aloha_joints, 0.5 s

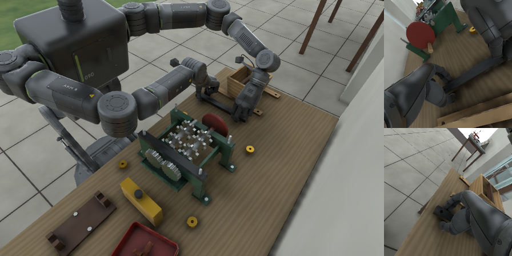R joints 93 -14 -93 77 83 -50 2, 366 288 795, -1 0 -100, -1 100 0, 36, tips 15 21 125, 24 72 125, 6 73 125, -10 41 66, -21 39 59. L joints 100 55 -101 76 129 -69 -78, 539 290 796, 0 0 -100, -1 100 0, 36, tips 15 -21 124, 24 -72 125, 7 -72 125, -10 -40 66, -22 -39 59. Torso joints 176. Base. Camera 781 -344 1455, -39 53 -76, 78 62 3
[1.753, 0.955, -1.754, 1.324, 2.255, -1.208, -1.365, 0.37, 0.015, -0.021, 0.124, 0.024, -0.072, 0.125, 0.007, -0.072, 0.125, -0.010, -0.040, 0.066, -0.022, -0.039, 0.059, 1.624, -0.252, -1.618, 1.343, 1.447, -0.879, 0.027, 0.38, 0.015, 0.021, 0.125, 0.024, 0.072, 0.125, 0.006, 0.073, 0.125, -0.010, 0.041, 0.066, -0.021, 0.039, 0.059, 0.176, 0.000, 0.000, 0.000]

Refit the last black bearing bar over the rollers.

[1.751, 0.953, -1.753, 1.321, 2.257, -1.210, -1.366, 0.27, 0.015, -0.026, 0.124, 0.024, -0.068, 0.125, 0.007, -0.068, 0.125, -0.010, -0.040, 0.065, -0.021, -0.039, 0.059, 1.624, -0.252, -1.619, 1.344, 1.447, -0.879, 0.028, 0.26, 0.015, 0.027, 0.125, 0.024, 0.067, 0.125, 0.006, 0.068, 0.125, -0.010, 0.041, 0.066, -0.021, 0.039, 0.059, 0.176, 0.000, 0.000, 0.000]
